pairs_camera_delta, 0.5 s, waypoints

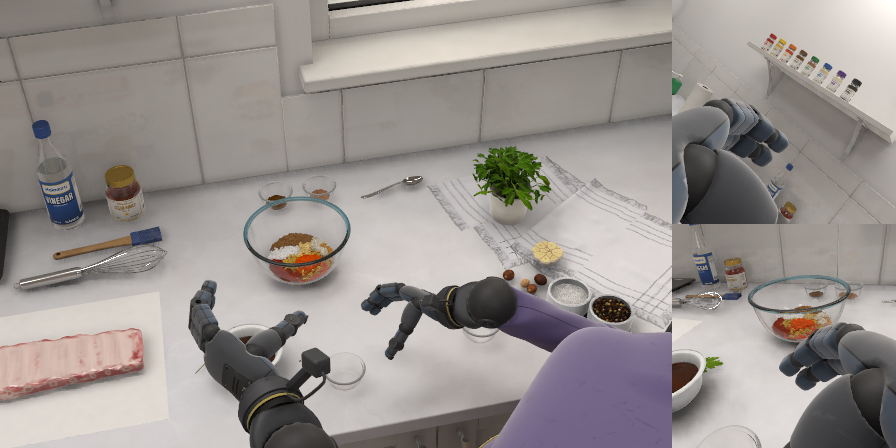R 73 165 1445, -67 67 33, -25 -61 75, 83, tips 17 -11 104, 26 92 107, 7 92 107. L -91 92 990, 20 -52 83, 97 24 -8, 83, tips 17 11 104, 26 -92 107, 7 -92 107. Camera 2063, -4 -77 -64

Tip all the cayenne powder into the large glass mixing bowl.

R: position x=+11 y=-20 z=-12 rotation rx=+0.0 ry=+0.0 rz=-0.1 thumb thumb_x=+0 thumb_y=+0 thumb_z=+0 middle middle_x=+0 middle_y=-1 middle_z=+0 | L: position x=+0 y=+0 z=+0
